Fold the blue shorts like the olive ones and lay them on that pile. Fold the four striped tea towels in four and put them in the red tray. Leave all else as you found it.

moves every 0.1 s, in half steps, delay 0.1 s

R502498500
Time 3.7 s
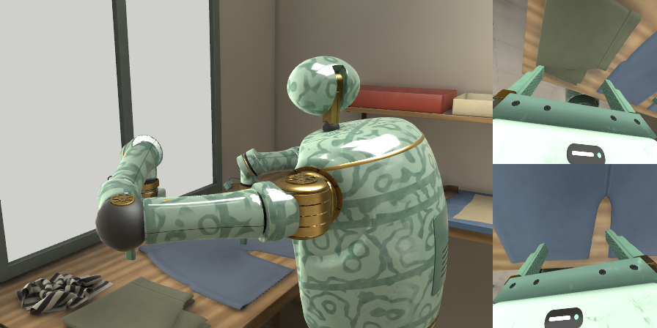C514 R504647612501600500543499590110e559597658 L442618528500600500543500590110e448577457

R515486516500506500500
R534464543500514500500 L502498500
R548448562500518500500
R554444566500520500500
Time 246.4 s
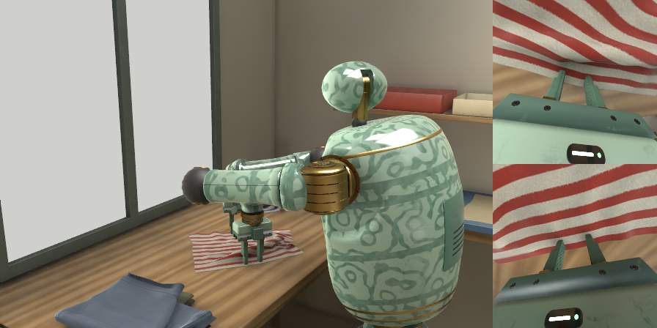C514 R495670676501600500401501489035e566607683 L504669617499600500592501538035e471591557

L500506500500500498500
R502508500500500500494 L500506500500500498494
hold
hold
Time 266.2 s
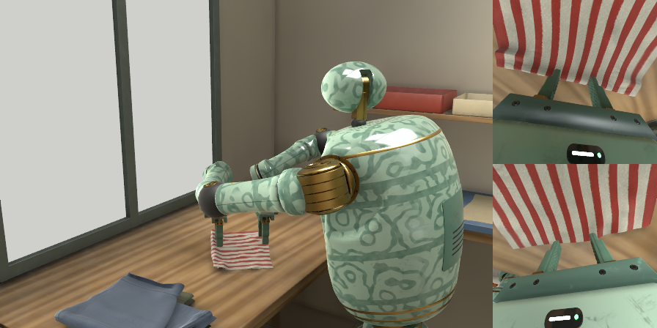C514 R514663643500600500487500599056e568592688 L478661639500600500510500400054e481603567

R500504498 L500504498
R498516500 L502516498
R498524500 L502524498
R498526500 L500524496
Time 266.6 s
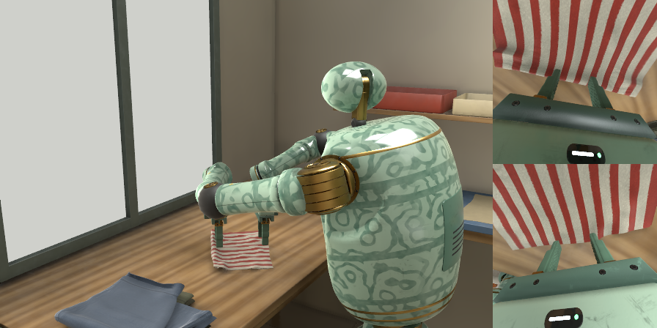C514 R514664643500600500487500599056e568593688 L478663639500600500510500400054e481604566

R498526500 L500524496
R498526500 L502526496
R498520500 L502520498
R500510500
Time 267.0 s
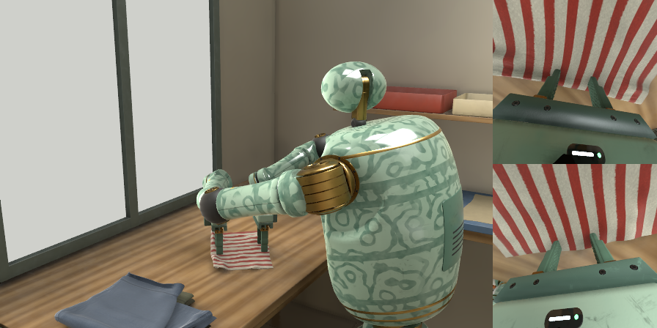C514 R513670643500600500487500599056e567596687 L478668638500600500510500400054e482607566

hold
hold
R500510500500500500493 L502510498500500500495
hold
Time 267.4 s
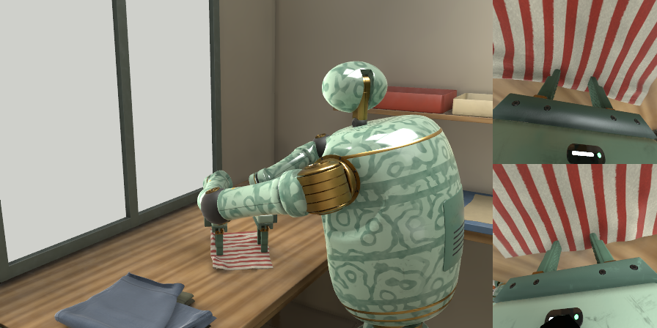C514 R513670643500600500487500599056e568597687 L478668638500600500510500400054e482607566

hold
L500510500
R500510500500500498494 L500510500500500498494
hold
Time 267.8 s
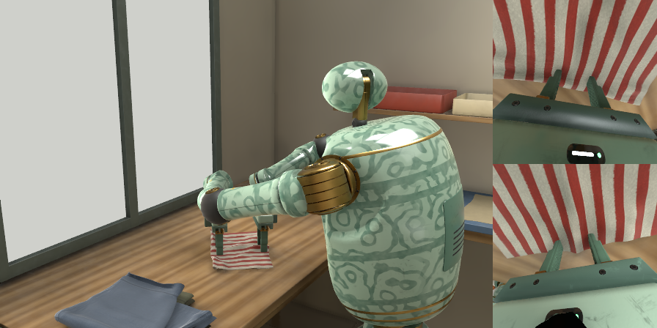C514 R513670643499600500487500599044e568597687 L478668638500600500509500400044e482607566

hold
hold
R500510500500500500494 L500510500500500500494
hold
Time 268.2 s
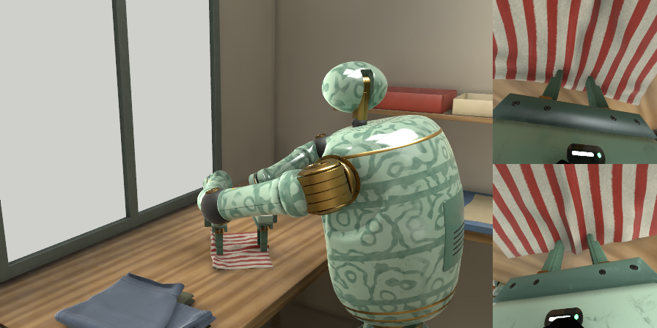C514 R513670643500600500487500599039e567597687 L478668638500600500509500400039e482607566

hold
hold
R502510502500502498494 L500510500500500500493
hold
R502510502500500498500
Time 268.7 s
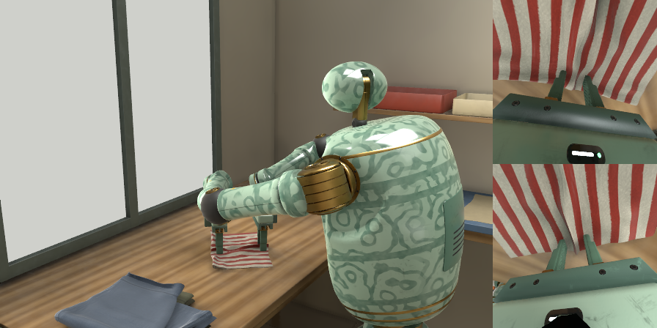C514 R513670643499600500487500599033e567597687 L478668638500600500509500400033e482607566

hold
R502510502500500498494 L500510498500500498494
hold
hold
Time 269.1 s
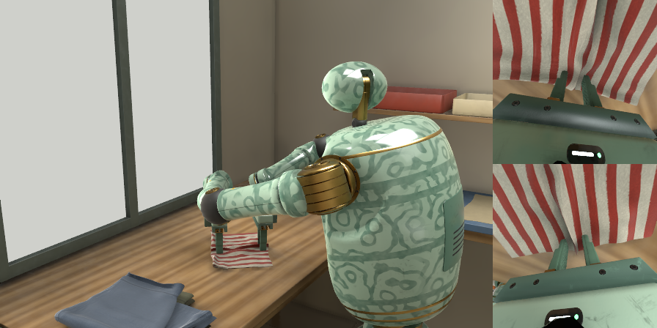C514 R513670643500600500487500599028e567597687 L478668638500600500509500400028e482607566

hold
R502510500500500498494 L500510500498498500493
hold
L500510498500500500500
hold
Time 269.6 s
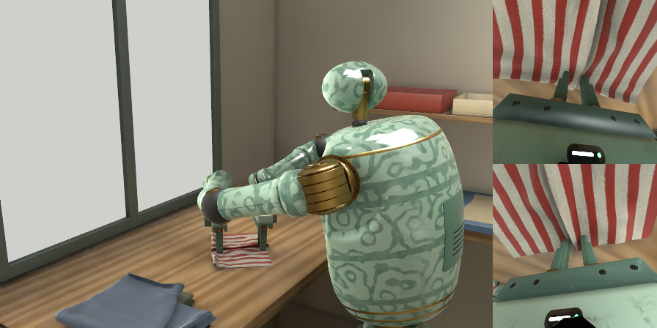C514 R513670643500600500487500599023e567597687 L478668638500600500510500400022e482607566

R502510500500500498493 L500510498500500500494
hold
hold
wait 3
R502510500500500500491 L500510500498500498491
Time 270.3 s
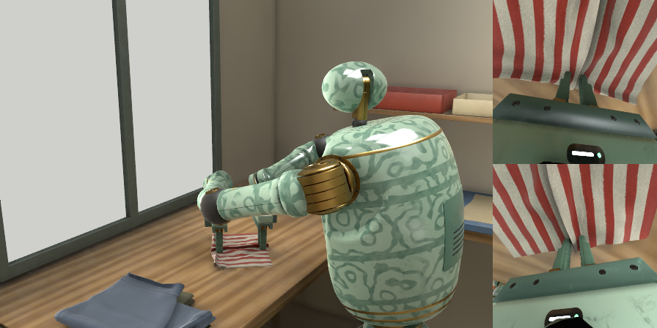C514 R513670643500600500487500599018e567597687 L478668638500600501510501400017e482607566

hold
L500510498500500500500
L500510498
hold
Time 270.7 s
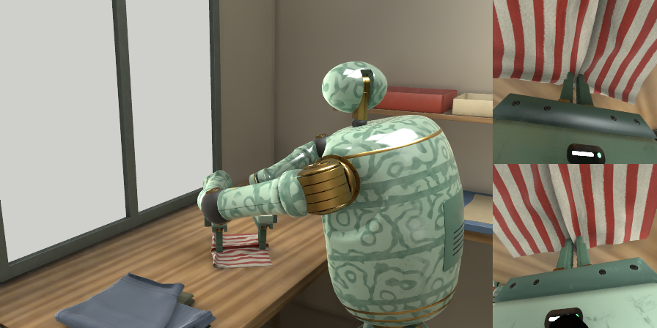C514 R513670643499600500487500599009e567597687 L478668638500600500509500400008e482607566

hold
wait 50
R502484500 L500482498500498500500
R502456502 L500454498500496500500
R500434500500500498495 L500434500500496500495
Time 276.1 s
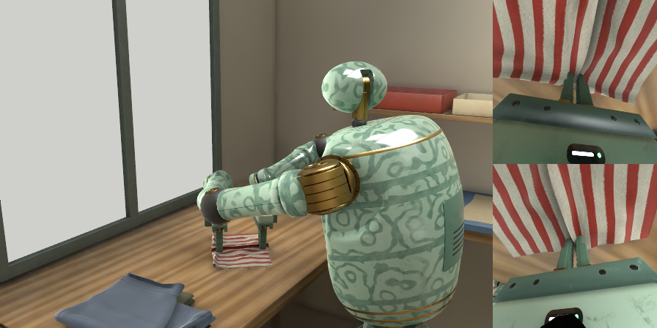C514 R513669643500600500487500599007e567596687 L478668638500600500510500400007e481607566

R502430498500498498500 L502432500500496498500
R500432500 L500432500500496498500
R500436502500498500500 L498434500498494500500
R500438500500498500500 L500436498498494500500
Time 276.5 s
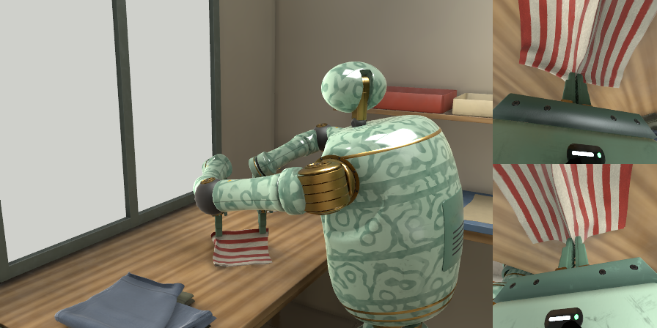C514 R513655643500600500486500599004e568587689 L478654638500600501513501401002e478599565

R502440500500496500500 L502438498500496500500
R500440502500494500500 L502440496500496500500
R500442504500494500500 L500442496500494500500
R500442504500496498500 L500442496500494500500
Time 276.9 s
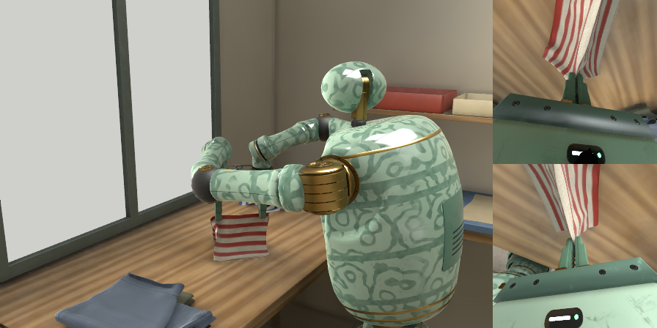C514 R513642644500600500483500599004e568578689 L478640638500600500517500401002e477591565

R500442502500496498500 L502442496500494500500
R500440502500494500500 L502442496
R502446502500494500500e504474498 L502446496498496500500
R502466502 L500464498
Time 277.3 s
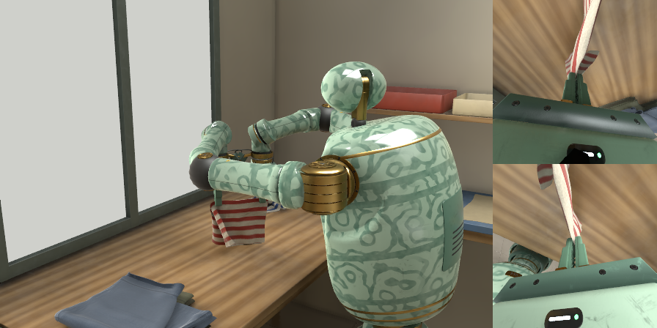C514 R513629644500600500480500598004e569570689 L478628637500600501520501402002e476583565

R500488500
hold
hold
hold
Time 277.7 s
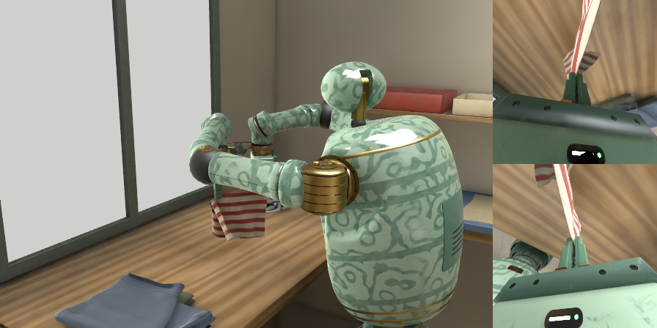C514 R513625645500600500478501598004e570568689 L478624637500600500521500402002e476580565

hold
hold
R502500498
hold
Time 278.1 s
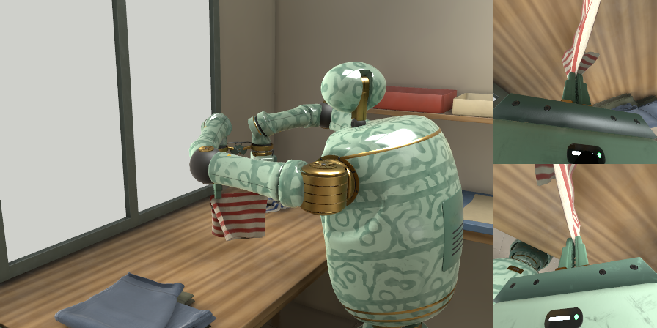C514 R513625645500600500478500598004e570568689 L478624637500600500521500402002e476580565

hold
R502500500
hold
hold
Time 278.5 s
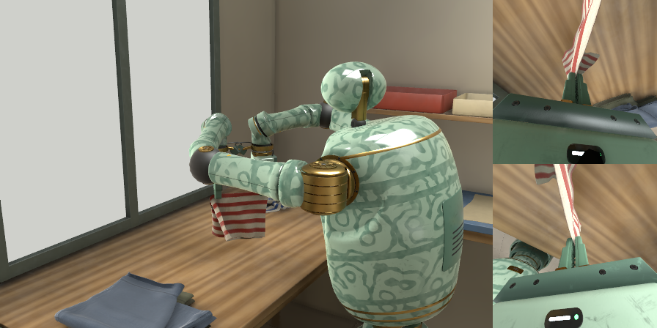C514 R513625644500600500478500598004e570568689 L478624637500600500521500402002e476580565

hold
hold
hold
hold
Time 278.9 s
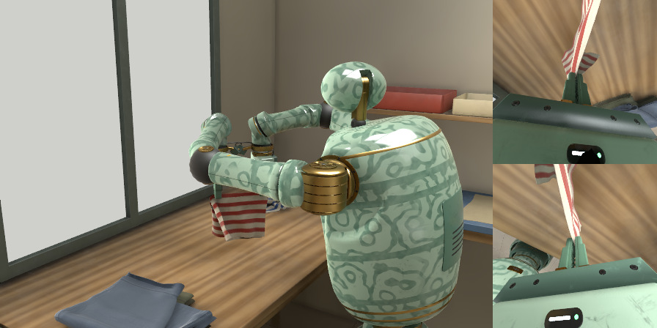C514 R513625645500600500478500598004e570568689 L478624637500600500521500402002e476580565

hold
hold
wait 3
R502494498e502492498 L502494498e502492498
R502482498e504474494 L502482498e506480496
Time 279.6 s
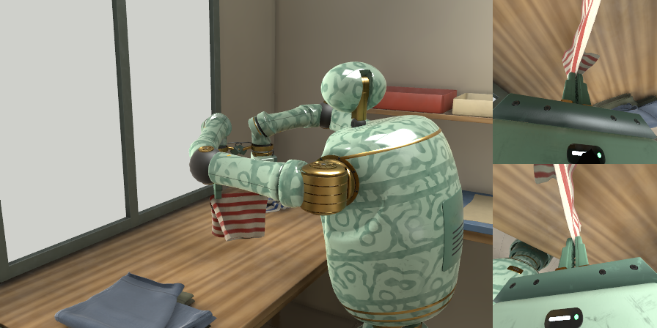C514 R513625645500600500478501598004e570568689 L478624637500600500521500402002e476580565

R502468498502500502500e508458490 L502466498e512468496
R502456498e512448488 L502454498502500502500e516460497
R502446498e512440486 L502446498e520452497
R502446500e512440486 L502446500e522450499
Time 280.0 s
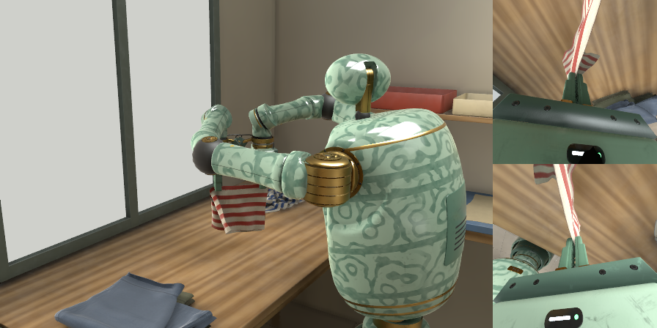C514 R513618644500600500479500598004e571560687 L478616637499600501521501402002e478574565

R502452500e510448488 L502454500e522456501
R502456500e510454488 L500458500e520460501
R502458500e508456488 L500456498e520460501
R502458498e508456488 L502456498e520460501
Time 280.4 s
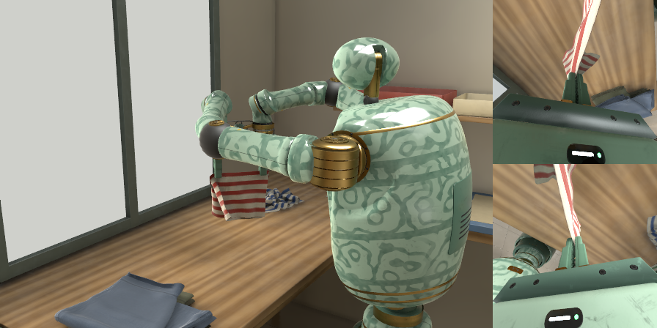C514 R513607644500600500479500598004e574549684 L479606637499600501521501402002e483564565

R500458498e508454488 L500458500e522460503
R500454500e508452488 L500456500e522458503
R500452500e508452488 L500454500e522458503
R502454500e508452488 L500454500e522458505
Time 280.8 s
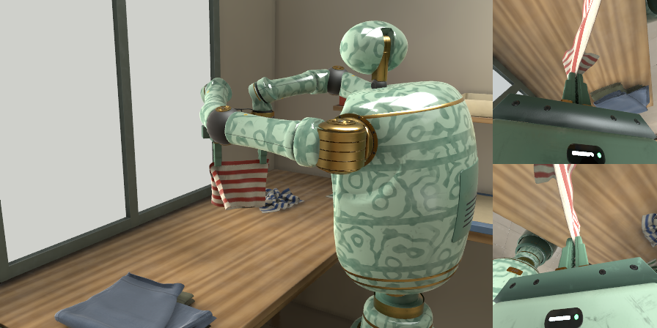C514 R513598644500600500479500598004e575539681 L479596637500600501521501402002e487555565

R502456500e506454488 L500456500e522460505
R500458500e506456490 L500458498e522462505
R500460500e504458490 L500460500e522462505
R500466500e504462490 L500468500e522466507
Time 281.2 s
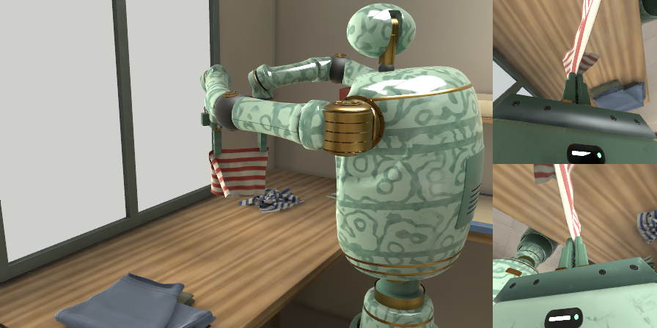C514 R513589644500600500479500598004e576529679 L478587637500600500521501402002e492546566

R500478500e502472492 L500478500500500500500e518480507
Le508496506
hold
L498498500
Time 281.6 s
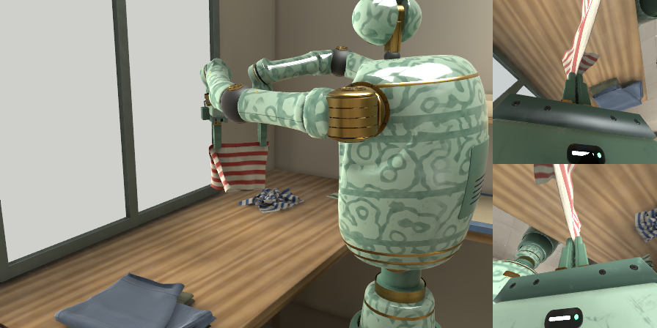C514 R513586644500600500479500598004e577523677 L479584637500600500521500402002e496542567

hold
R502494498500500498500 L502496498500498500500
hold
hold
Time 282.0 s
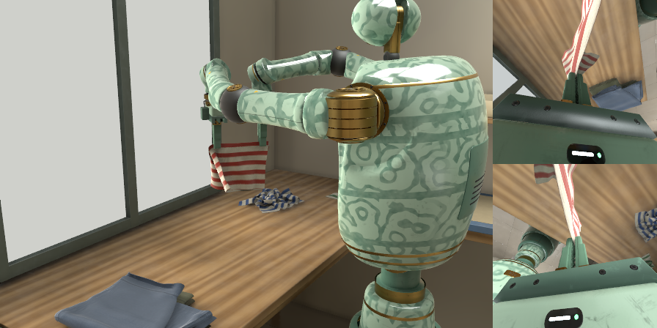C514 R513585644501600500479500598004e577523677 L478584637500600500522500402002e495542567

hold
hold
hold
hold
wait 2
